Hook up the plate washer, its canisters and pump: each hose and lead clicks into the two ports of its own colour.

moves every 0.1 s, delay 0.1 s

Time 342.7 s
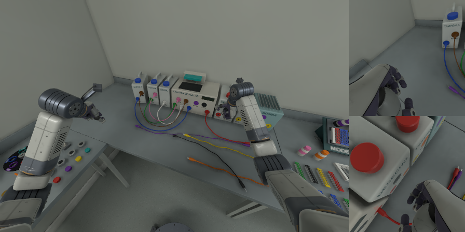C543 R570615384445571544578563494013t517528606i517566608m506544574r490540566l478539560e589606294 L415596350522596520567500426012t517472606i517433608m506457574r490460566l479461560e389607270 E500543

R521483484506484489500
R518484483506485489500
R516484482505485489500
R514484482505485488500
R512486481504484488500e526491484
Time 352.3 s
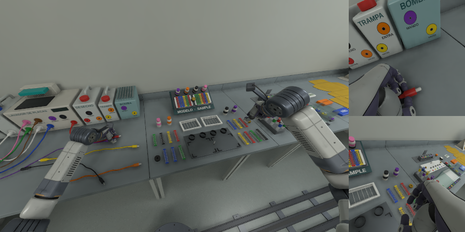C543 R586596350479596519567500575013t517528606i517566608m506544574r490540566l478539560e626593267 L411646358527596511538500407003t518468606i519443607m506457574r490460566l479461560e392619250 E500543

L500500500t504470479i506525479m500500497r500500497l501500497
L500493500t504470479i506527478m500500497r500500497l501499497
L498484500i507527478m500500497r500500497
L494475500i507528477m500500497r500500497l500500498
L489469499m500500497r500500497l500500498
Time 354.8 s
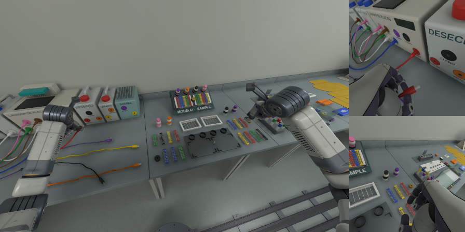C543 R586596350479596519567500575013t517528606i517566608m506544574r490540566l478539560e626593267 L369626355516596524598487486001t518464605i518442608m507455563r490457556l478459551e389611263 E500543

L492513508499480498500
L494515509499481498500
L496515509500484498500
L497514509500487499500
L498511508500491499500
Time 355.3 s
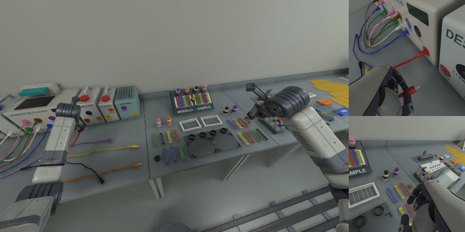C543 R586596350479596519567500575013t517528606i517566608m506544574r490540566l478539560e626593267 L366633359512596527597483517001t518464605i518442608m507455563r490457556l478459551e395612272 E500543

L499508506500495500500
L500505503500497500500
hold
hold
hold
L498499504
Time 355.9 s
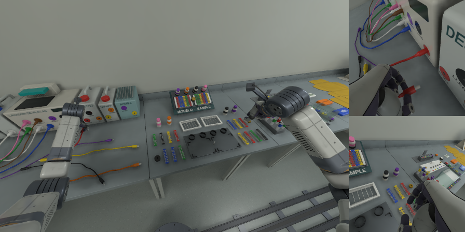C543 R586596350479596519567500575013t517528606i517566608m506544574r490540566l478539560e626593267 L365636361510596528595483525001t518464605i518442608m507455563r490457556l478459551e398612276 E500543

L496499510
L495499519501501500500
L493500525
L493499526
L494499524
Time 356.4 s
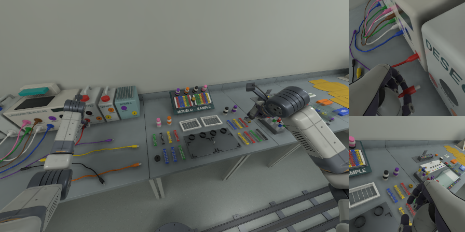C543 R586596350479596519567500574013t517528606i517566608m506544574r490540566l478539560e626593267 L363636369510595528596483524001t518464605i518442608m507455563r490457556l478459551e399608281 E500543

L496499519
L497499513501499500500
L498500508
L499500505500499500500
hold
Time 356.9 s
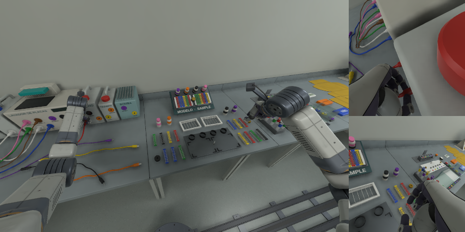C543 R586596350479596519567500575013t517528606i517566608m506544574r490540566l478539560e626593268 L361636376510595529595482525001t517464605i518442608m507455563r490457556l478459551e401603289 E500543

hold
hold
L500500504502499496500
L500501506503498489500
L500501508504498484500
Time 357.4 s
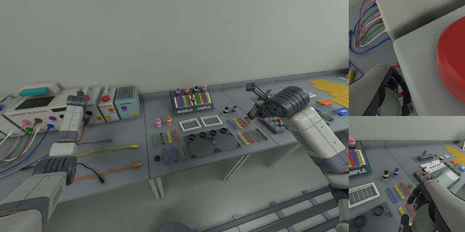C543 R586596350478596519567500575013t517528606i517566608m506544574r490540566l478539560e626593268 L361636377513595530594479526001t517464605i518442608m507455563r490457556l478459551e401602290 E500543

L500501508504497481500
L501500506502497488500
L502500506498497502500
L503500507495497514500
L503500507495498519500
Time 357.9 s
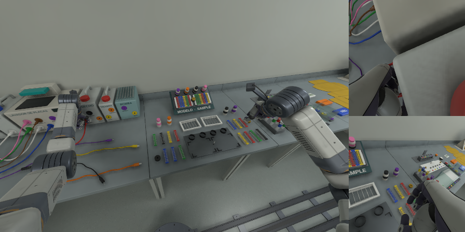C543 R586595350479596519567500575013t517528606i517566608m506544574r490540566l478539560e626593268 L362636379524591532589466531001t516463605i518441608m507455563r490457556l478459551e402598294 E500543

L502501507495499519500t506474480i508530475
L501502506495500519500
L500501506
L499501507501501497500
L498500507504501486500
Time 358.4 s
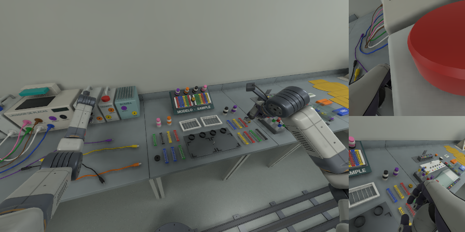C543 R586596350478596519567500575013t517528606i517566608m506544574r490540566l478539560e625593268 L361636379499597526594492534000t516463605i518441608m507455563r490457556l478459551e405600295 E500543

L498500506505501481500t506473479
L498500506505501481500
L498500506504500481500
hold
L500500507500501502500
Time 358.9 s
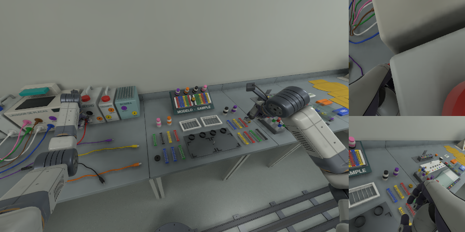C543 R586595350478596519567500575013t517528606i517566608m506544574r490540566l478539560e625593268 L362636379527590533587462532000t514463605i518441608m507455563r490457556l478459551e402597295 E500543

L500500507497501513500
L501500507496501518500
L501501507495500519500
L501501507495501520500
L501501508497501512500
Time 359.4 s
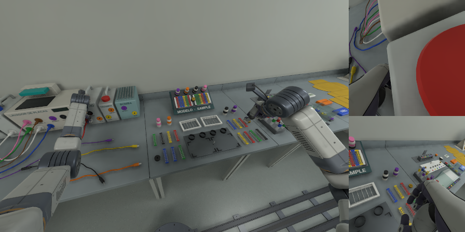C543 R586595350478596519567500575013t517528606i517566608m506544574r490540566l478539560e625593268 L361636379505596528593485534000t514463605i518440608m507455563r490457556l478459551e404599295 E500543

L500501507501501497500
L499500507504500486500
L498500507505500482500
L499500507505501481500
L499500507505501480500
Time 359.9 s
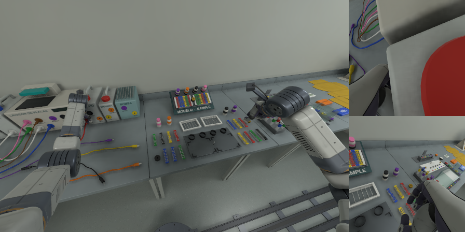C543 R586595350478596519567500575013t517528606i517566608m506544574r490540566l478539560e626593268 L361636380516594531591474533000t513463605i518440608m507455563r490457556l478459551e404598296 E500543

L500500507503501488500
L500500507500501502500
L501500508497501514500
L501500508495501519500
L502500508495501519500
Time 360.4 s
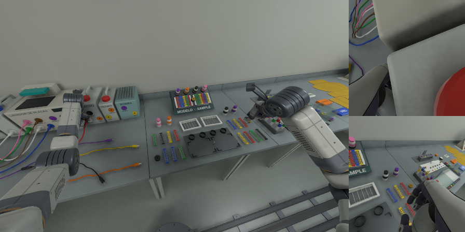C543 R586595350478596519567500575013t517528606i517566608m506544574r490540566l478539560e625593268 L361636380518593531590472533000t513462605i518440608m507455563r490457556l478459551e403597296 E500543

L501501508496501519500
hold
L500500507501501498500
L500500507502500490500
hold
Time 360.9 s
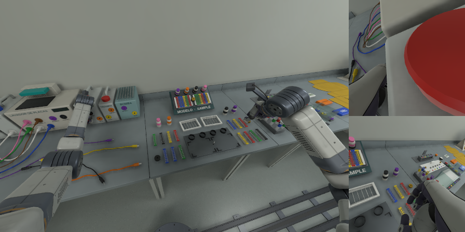C543 R586595350478596519567500575013t517528606i517566608m506544574r490540566l478539560e625593268 L361636380503596527593487533000t513462605i518440608m507455563r490457556l478459551e405600296 E500543

L500500507501501497500
hold
hold
L500500507500501499500
L500500507502501493500
L499500508504501486500
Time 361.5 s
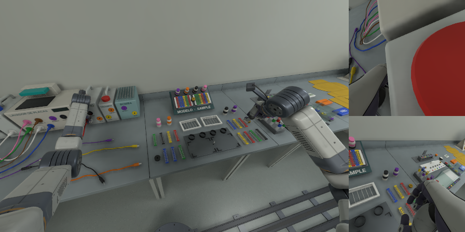C543 R586595350478596519567500575013t517528606i517566608m506544574r490540566l478539560e626593268 L361636380508596528593483533000t513462605i518440608m507455563r490457556l478459551e405599296 E500543

L499499507505500481500
L499499507504501483500
L500500507501501495500
L501500507498501509500
L501500507496500517500
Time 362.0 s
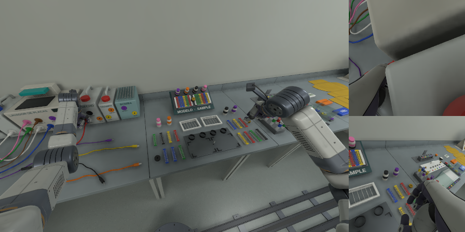C543 R586595350478596519567500575013t517528606i517566608m506544574r490540566l478539560e626593268 L362636380528590533587462532000t513462605i518440608m507455563r490457556l478459551e403596297 E500543

L501500507496500519500
L501501507496501519500
L501501507496501517500
L500500507499501504500
L499500506502501491500
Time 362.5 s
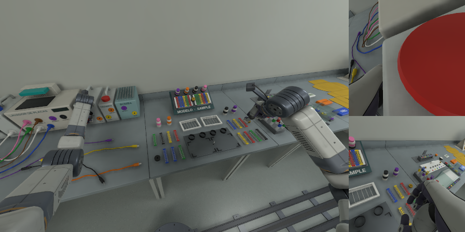C543 R586595350478596519567500575013t517528606i517566608m506544574r490540566l478539560e625593268 L361636381500596526594491534000t513462605i518440608m507455563r490457556l478459551e406599297 E500543

L498500507505501483500
L498500507505501481500
L498500507505501481500
L498500506504501483500
L499500507502501495500
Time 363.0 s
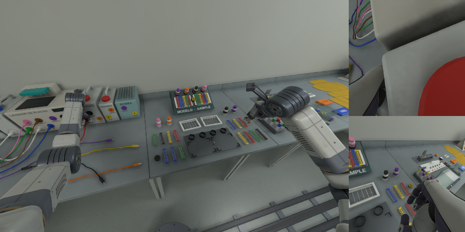C543 R586595351478596519567500575013t517528606i517566608m506544574r490540566l478539560e625593268 L361636381522592532589468533000t513462605i518441607m507455563r490457556l478459551e404596298 E500543

L499500507498501508500
L500500508496501517500
L500501507496501518500
L500501507498501512500
L499501507
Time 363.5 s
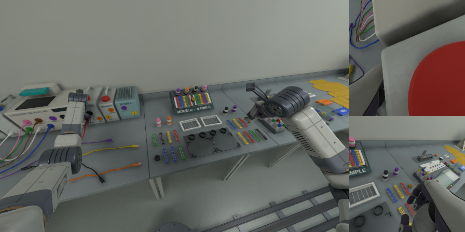C543 R586595350478596519567500575013t517528606i517566608m506544574r490540566l478539560e625593268 L361636381512595529592479533000t513462604i518440608m507455563r490457556l478459551e405597297 E500543

hold
hold
L498501507502501493500
L498500507503501488500
L498500507501500496500
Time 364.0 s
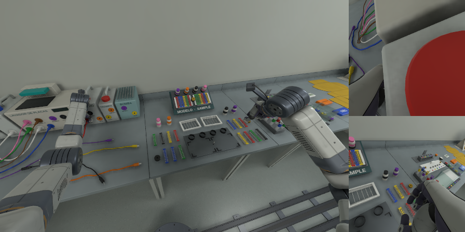C543 R586595351478596519567500575013t517528606i517566608m506544574r490540566l478539560e625593268 L361636381513594530591477533000t513462604i518440608m507455563r490457556l478459551e405598297 E500543

L499501507498500507500
L499500507500501503500
L498500507502501493500
L498500507501501497500
L499500506498501508500
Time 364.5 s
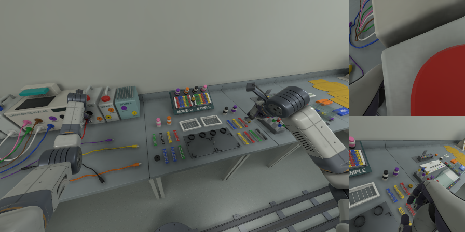C543 R586595350478596519567500575013t517528606i517566608m506544574r490540566l478539560e625593268 L361636381517594531590473533000t512462604i518440607m507455563r490457556l478459551e405597297 E500543

L500500502498501510500
L500499497
L499499496
hold
hold
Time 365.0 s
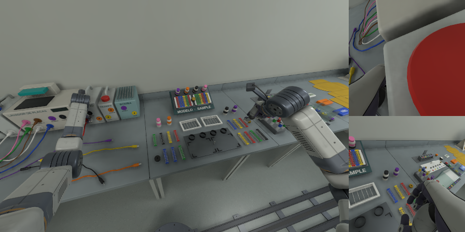C543 R586596350479596519567500575013t517528606i517566608m506544574r490540566l478539560e626593267 L362636379508595529593482533000t514463605i518440608m507455563r490457556l478459551e406600294 E500543

hold
hold
L500500499
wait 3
L500500500
hold
hold
